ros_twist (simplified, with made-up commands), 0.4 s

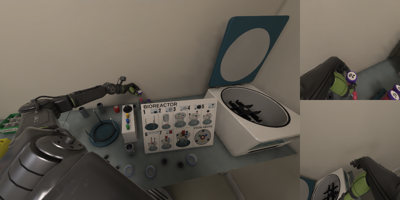R 353 -376 1313, 85 21 -49, 16 -98 -15, 96, tips 15 -12 123, 21 106 124, 4 106 125, -13 107 122, -28 104 102. L 549 386 963, 34 -67 -66, -90 -44 -2, 14, tips 15 -25 123, 15 -64 125, 7 -45 63, -10 -42 56, -22 -42 51. Base. Head 30 44. Camera 93 41 1433, 63 36 -69, 50 -87 0

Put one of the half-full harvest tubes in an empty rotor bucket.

right_twist: {linear: {x: 0.000, y: 0.000, z: 0.000}, angular: {x: 0.00, y: 0.00, z: 0.00}}
right_gripper: {position: 0.096}
right_thumb: {thumb_x: 0.000, thumb_y: 0.000, thumb_z: 0.000}
right_index: {index_x: 0.000, index_y: 0.000, index_z: 0.000}
right_middle: {middle_x: 0.000, middle_y: 0.000, middle_z: 0.000}
right_ring: {ring_x: 0.000, ring_y: 0.000, ring_z: 0.000}
right_little: {little_x: 0.000, little_y: 0.000, little_z: 0.000}
left_twist: {linear: {x: 0.002, y: 0.001, z: -0.106}, angular: {x: 0.00, y: 0.00, z: 0.00}}
left_gripper: {position: 0.000}
left_thumb: {thumb_x: 0.000, thumb_y: 0.000, thumb_z: 0.000}
left_index: {index_x: 0.000, index_y: 0.000, index_z: 0.000}
left_middle: {middle_x: 0.000, middle_y: 0.000, middle_z: 0.000}
left_ring: {ring_x: 0.000, ring_y: 0.000, ring_z: 0.000}
left_little: {little_x: 0.000, little_y: 0.000, little_z: 0.000}
cmd_vel: {linear: {x: 0.000, y: 0.000}, angular: {z: 0.000}}
head: {pan: 0.00, tilt: 0.00}
